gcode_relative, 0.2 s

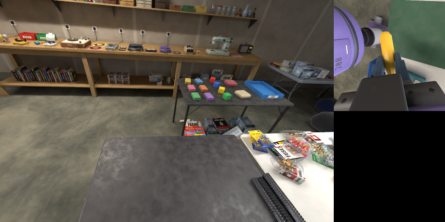R 371 103 251, -42 8 -90, 83 44 -35, 24. Base. Camera -1675 -376 725, -11 -80 -60, -99 8 8

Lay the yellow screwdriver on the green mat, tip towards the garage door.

G91 G1 X3.5 Y15.2 Z-42.0 A6.6 B-0.6 C14.7 S0.0
